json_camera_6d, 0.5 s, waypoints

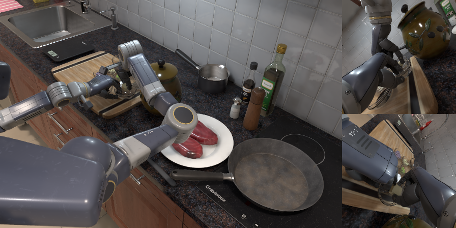R -178 -118 1205, 14 68 72, -55 -55 63, 16, tips 15 25 125, 15 67 126, 6 43 72, -10 40 64, -21 39 58. L -213 -78 1192, 42 35 84, -59 81 -4, 1, tips 15 -38 125, 24 -54 125, 6 -54 126, -10 -42 60, -22 -40 55. Camera 754, 3 -77 -64
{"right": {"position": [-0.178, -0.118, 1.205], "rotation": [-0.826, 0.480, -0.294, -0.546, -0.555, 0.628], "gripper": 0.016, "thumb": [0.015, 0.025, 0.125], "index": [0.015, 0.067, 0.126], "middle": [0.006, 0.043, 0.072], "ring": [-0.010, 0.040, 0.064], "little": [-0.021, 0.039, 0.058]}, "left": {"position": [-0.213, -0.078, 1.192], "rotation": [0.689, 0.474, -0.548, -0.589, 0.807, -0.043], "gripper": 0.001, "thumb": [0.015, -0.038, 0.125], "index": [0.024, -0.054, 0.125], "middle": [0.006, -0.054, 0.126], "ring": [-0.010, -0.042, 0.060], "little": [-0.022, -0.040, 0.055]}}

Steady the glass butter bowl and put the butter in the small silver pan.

{"right": {"position": [-0.173, -0.153, 1.199], "rotation": [-0.824, 0.510, -0.247, -0.545, -0.593, 0.592], "gripper": 0.000, "thumb": [0.015, 0.028, 0.124], "index": [0.015, 0.064, 0.126], "middle": [0.006, 0.043, 0.073], "ring": [-0.010, 0.040, 0.065], "little": [-0.021, 0.039, 0.059]}, "left": {"position": [-0.213, -0.078, 1.192], "rotation": [0.689, 0.474, -0.548, -0.589, 0.807, -0.043], "gripper": 0.000, "thumb": [0.015, -0.044, 0.123], "index": [0.024, -0.053, 0.125], "middle": [0.006, -0.050, 0.124], "ring": [-0.010, -0.042, 0.060], "little": [-0.021, -0.040, 0.055]}}
